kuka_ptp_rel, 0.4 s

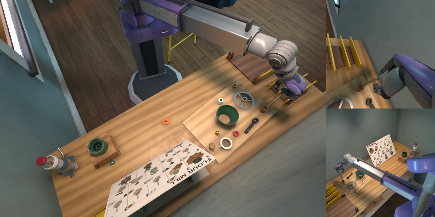R joints -31 97 274 14 -63 -23, 751 481 198, 0 0 -100, 63 78 0, 13, tips 15 25 121, 15 70 123, 6 36 87, -8 32 79, -18 32 71. Torso joints 642. Base. Camera 980 -56 843, -42 4 -91, 25 97 -8

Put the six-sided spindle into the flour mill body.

PTP_REL {A1 0.03, A2 -1.23, A3 -1.8, A4 0.17, A5 1.19, A6 -0.36}
GRIP(12.2)
